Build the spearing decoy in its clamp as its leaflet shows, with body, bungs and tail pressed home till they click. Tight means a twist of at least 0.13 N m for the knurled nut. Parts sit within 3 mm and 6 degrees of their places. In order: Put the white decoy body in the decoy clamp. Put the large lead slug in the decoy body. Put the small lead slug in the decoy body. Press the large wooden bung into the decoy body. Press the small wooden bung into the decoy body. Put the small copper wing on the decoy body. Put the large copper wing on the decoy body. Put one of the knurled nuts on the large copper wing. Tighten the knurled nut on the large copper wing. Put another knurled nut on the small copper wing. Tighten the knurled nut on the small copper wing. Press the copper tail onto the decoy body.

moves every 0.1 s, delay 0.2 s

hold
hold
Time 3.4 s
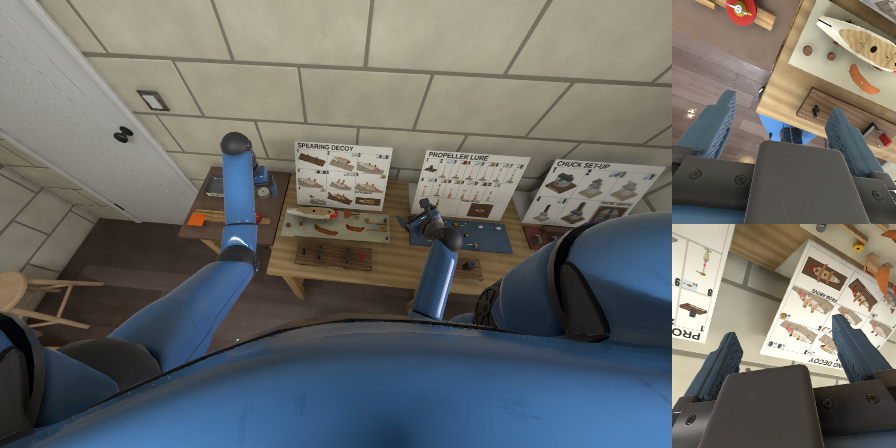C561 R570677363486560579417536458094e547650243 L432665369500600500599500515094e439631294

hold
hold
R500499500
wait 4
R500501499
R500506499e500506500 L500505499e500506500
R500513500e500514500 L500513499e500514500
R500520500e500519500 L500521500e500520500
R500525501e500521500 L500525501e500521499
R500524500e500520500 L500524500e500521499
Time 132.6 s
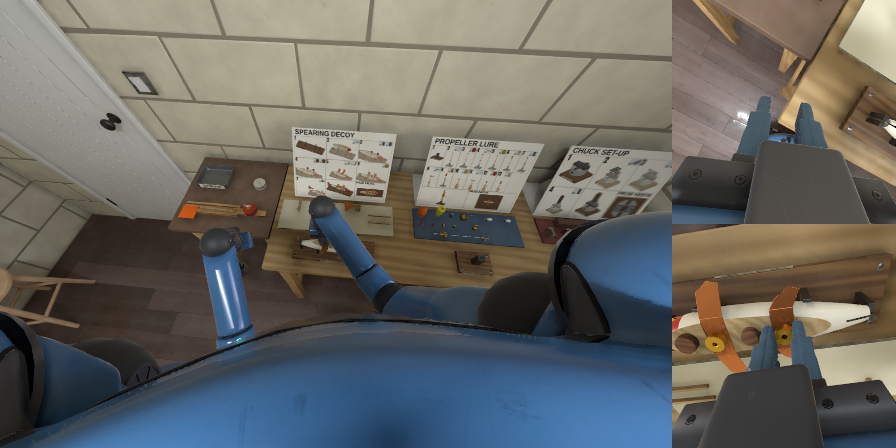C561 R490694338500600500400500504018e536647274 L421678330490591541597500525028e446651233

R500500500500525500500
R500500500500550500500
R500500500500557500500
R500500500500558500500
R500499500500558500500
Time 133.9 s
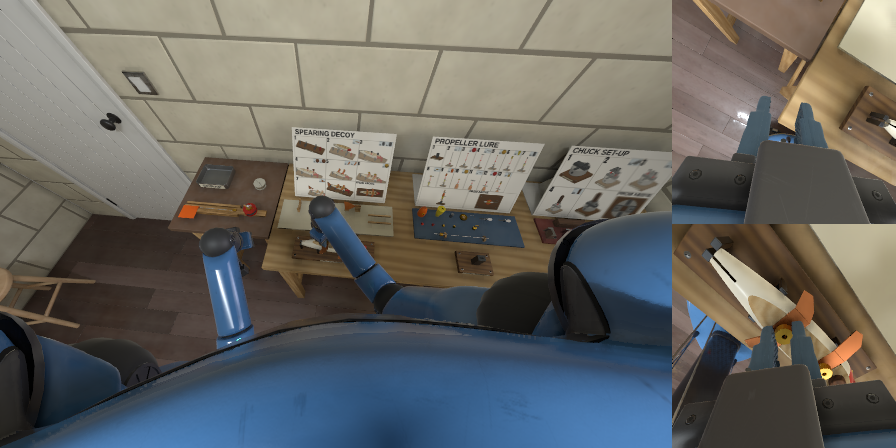C561 R490694338500600500568500574018e536647274 L421678330490591541597500525028e446651233

R500499500500559500500
R500499500500559500500
R500499500500558500500
R500499500500558500500
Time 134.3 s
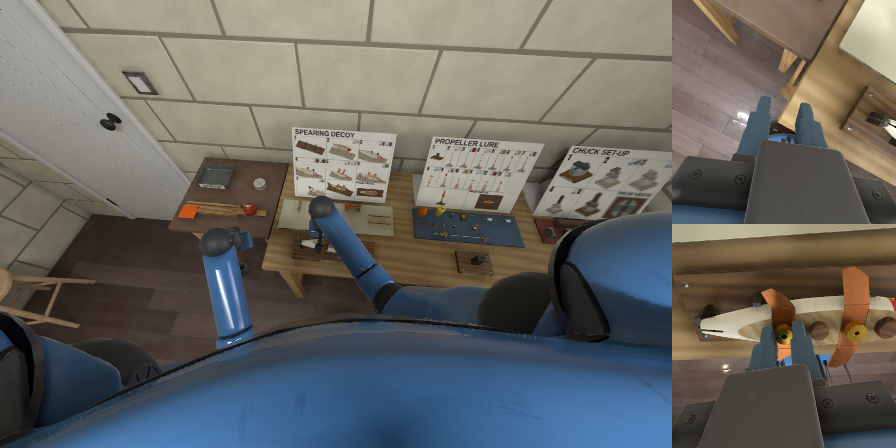C561 R490694338500600500600500493018e536647274 L421678330490591541597500525028e446651233

R500499500500559500500
R500499500501559500500
R500499500501559500500
R500499500500559500500
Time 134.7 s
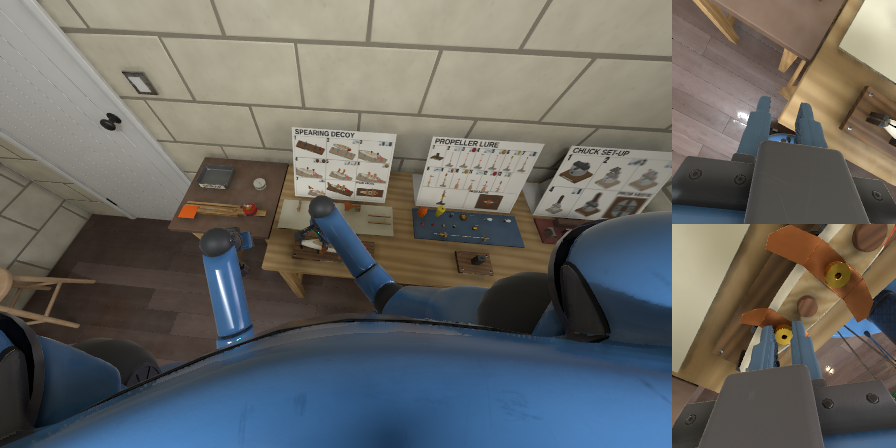C561 R490694338500600500558500418018e536647274 L421678330490591541597500525028e446651233

R500500500500559501500
R500500500500559501500
R500500500500555500510
R500500500500535500507
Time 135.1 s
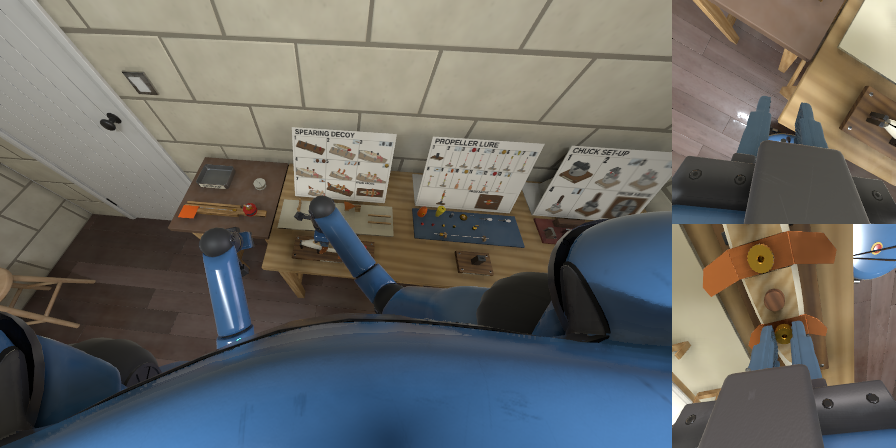C561 R490694338500600500473500404018e536647274 L421678330490591541597500525028e446651233

hold
R501500500500502500500
hold
hold
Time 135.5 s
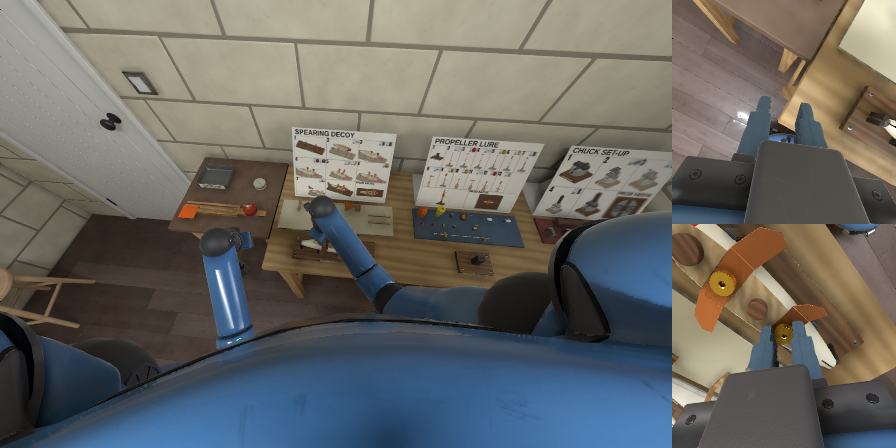C561 R490694338500600500436500423025e536647274 L421678330490591541597500525028e446651233

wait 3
R500494499
R500488500500498500497
R502487505500486500500
R505488510500472501500
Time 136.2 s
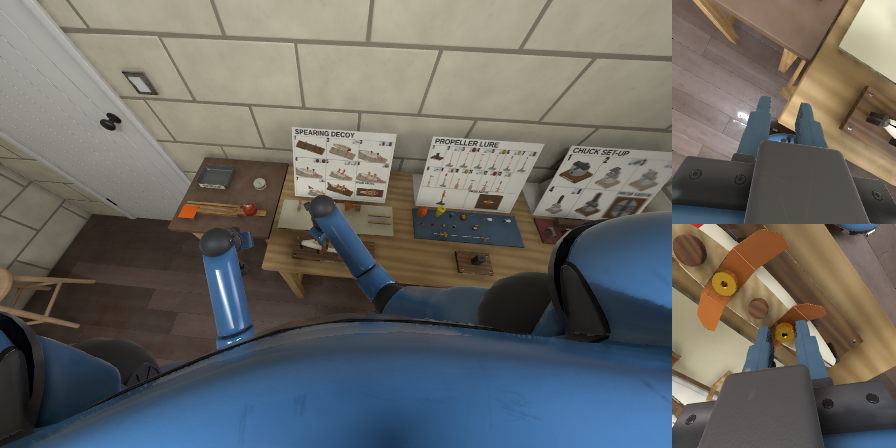C561 R490693338500600500436500423025e536647274 L421678330490591541597500525028e446651233

R507490515501462502500
R509492518501457502500
R510495520501456501500
R510497520502455502500
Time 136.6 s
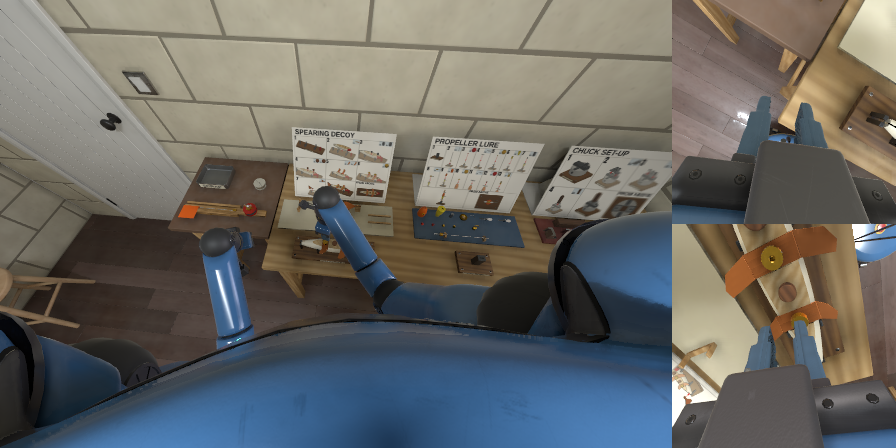C561 R492688343497600500477500403022e536647277 L421678330490591541597500525028e446651233

R510498521503455502500
R511499521503455501500
R511500521503455501500
R511501522503455502500
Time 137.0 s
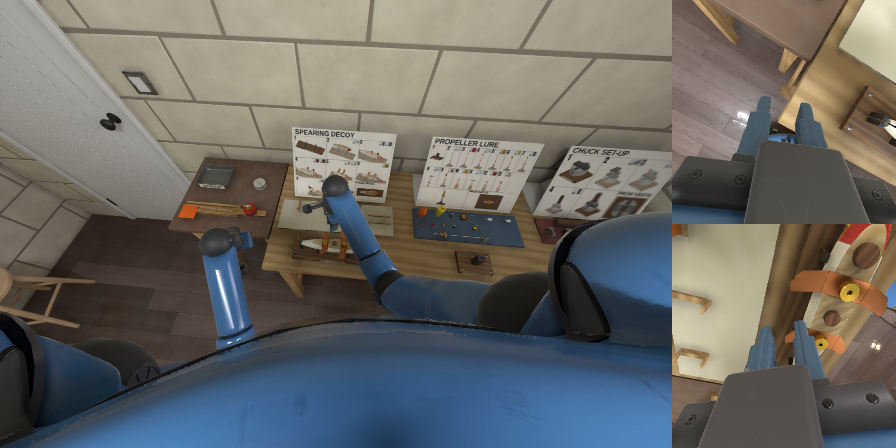C561 R497687352495600501544503410022e536645282 L421678330490591541597500525028e446651233

R511501522504454502500
R511500522504455502500
R511500522505455501500
R511501521505455501500
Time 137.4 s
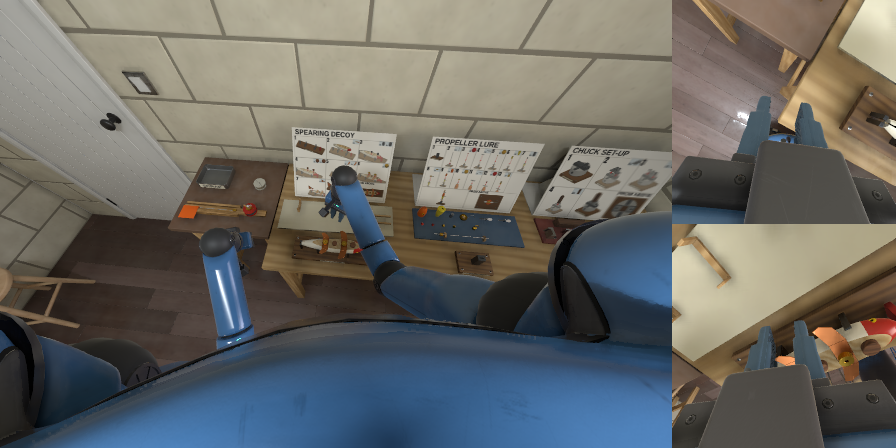C561 R501687362491600500591508460022e537643288 L421678330490591541597500525028e446651233

R511502521505455502500
R511502521506455502500
R510503521507455501500
R510504520507455501500
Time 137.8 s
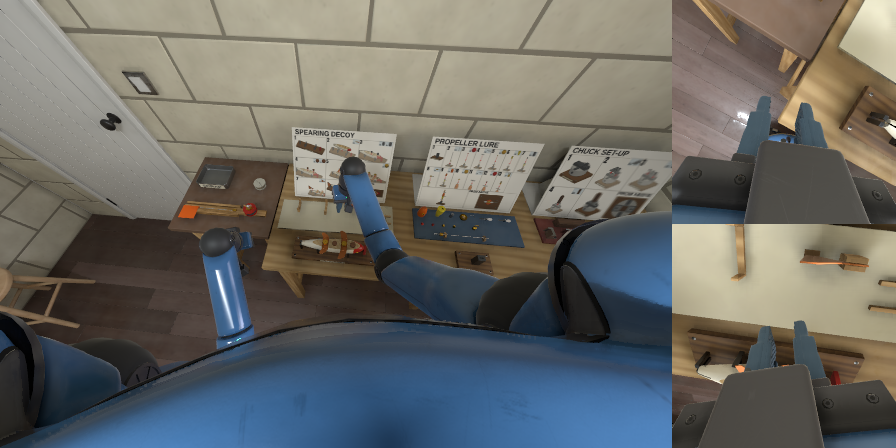C561 R506688372488599501595512528022e538640295 L421678330490591541597500525028e446651233

R510506520507455501500
R509507519507456501500
R508508515506461501500
R506509512506467501500
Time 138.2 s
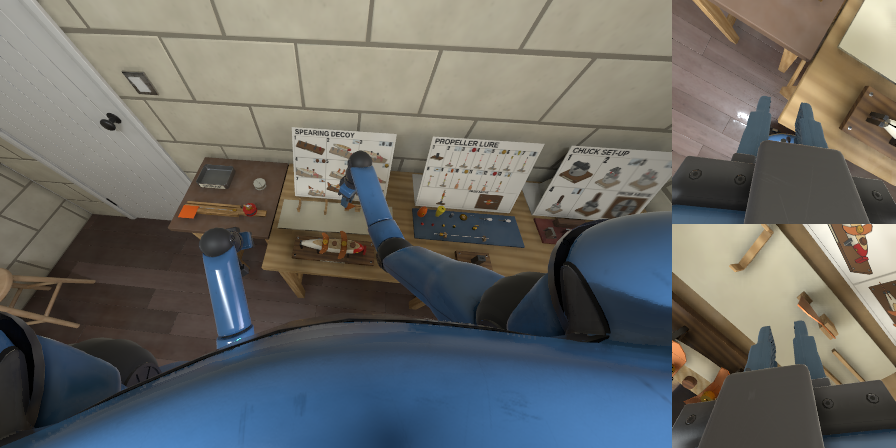C561 R511690381485599501555507583022e539636302 L421678330490591541597500525028e446651233

R504508509505475501500
R503506505503483500500
R502503502502491500500
hold
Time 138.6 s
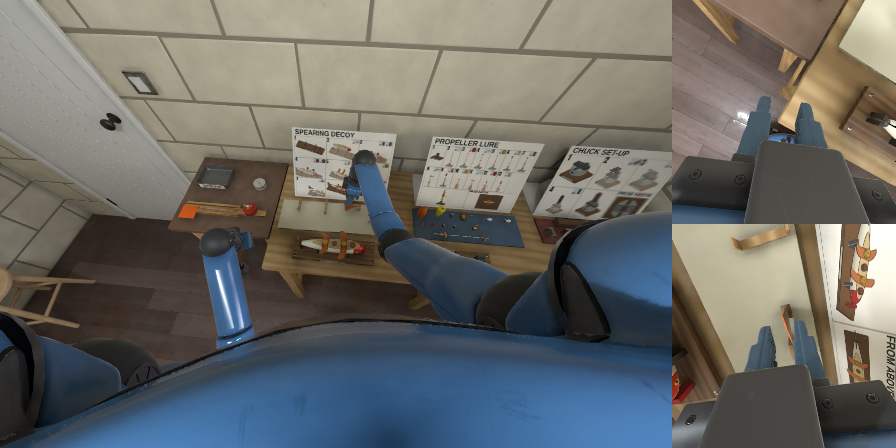C561 R513694386483598501513501599022e540633307 L421678330490591541597500525028e446651233

hold
hold
R500511500
R500522500
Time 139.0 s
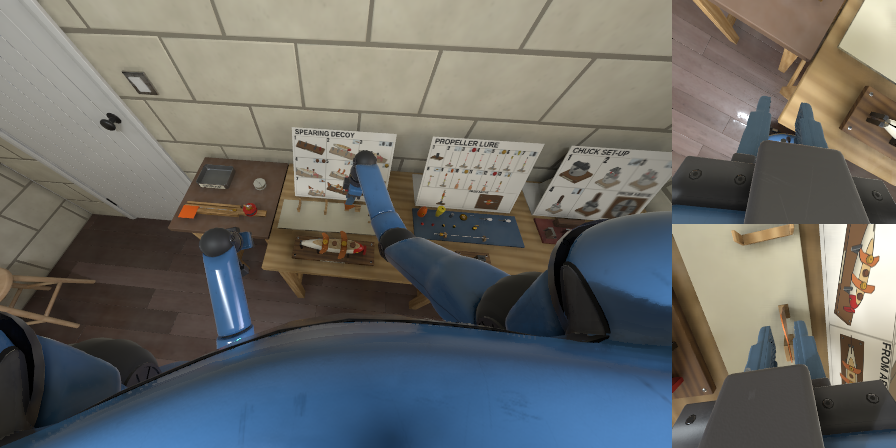C561 R513695386483598501508500600022e540632307 L421678330490591541597500525028e446651233

R500525500
R500523500
R500520499
R500516499500500500478
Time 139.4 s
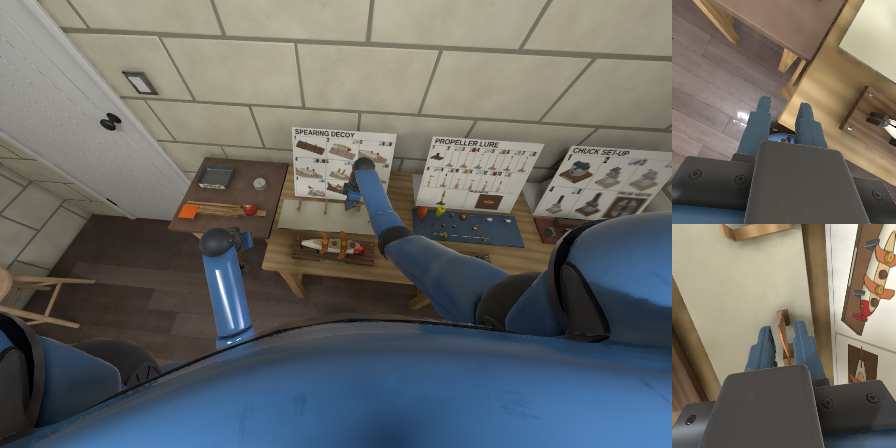C561 R513704386483598501508500600022e540632308 L421678330490591541597500525028e446651233

R500509500
R500503501
hold
hold
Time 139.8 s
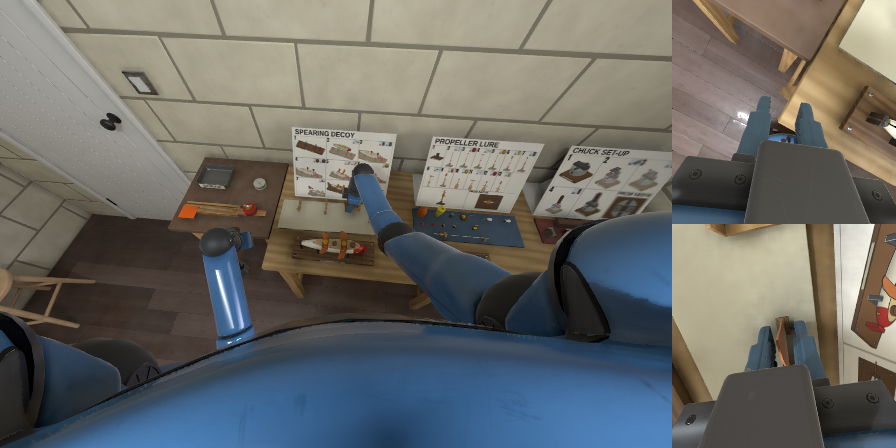C561 R513710386483598501508500600022e539630310 L421678330490591541597500525028e446651233

hold
hold
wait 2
R500491499
R499482498
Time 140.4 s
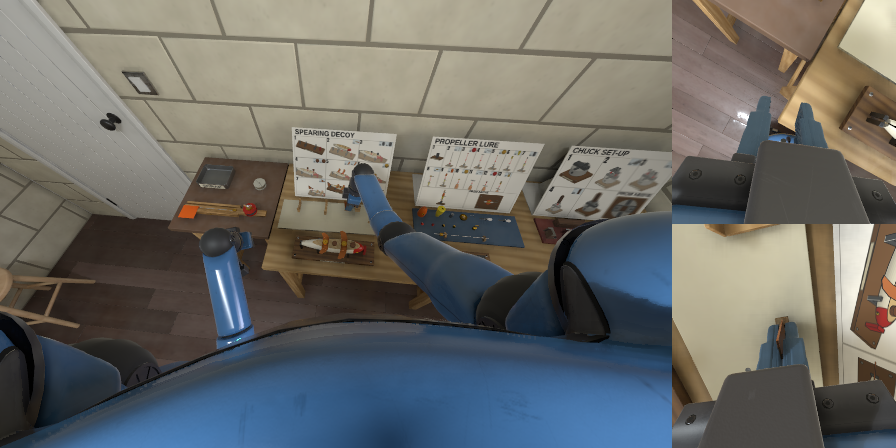C561 R513710386483598501508500600005e539630310 L421678330490591541597500525028e446651233

R492476493501500500500
R483473486502500500500
R473476478502500500500
R465480472502500500500
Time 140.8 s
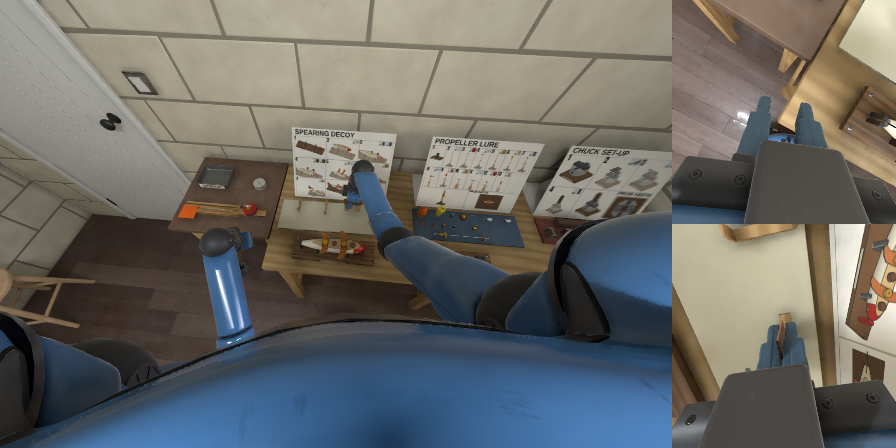C561 R512703385483598502508499600005e539633306 L421678330490591541597500525028e446651233

R461486469502500500500
R460491468502500500500
R460494468502500500500
R460495468502500500500
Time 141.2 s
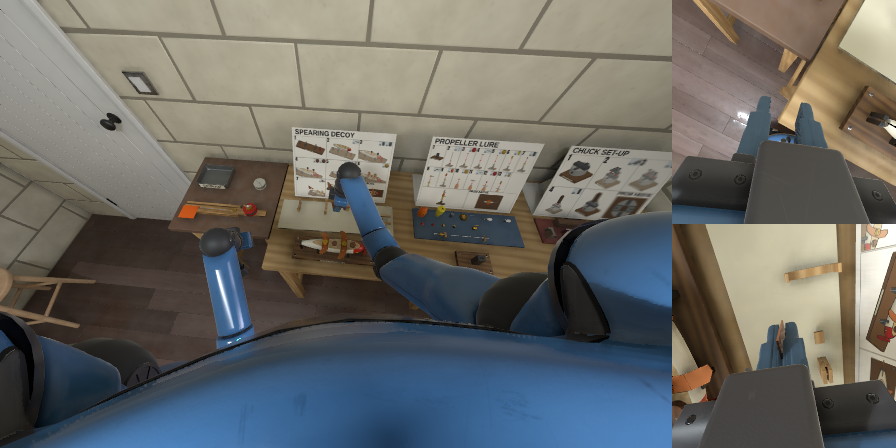C561 R500695376483598506509496600005e536639295 L421678330490591541597500525028e446651233

R461495468502500500500
R461496468502500500500
R461500468502500500500
R461504469503500500500
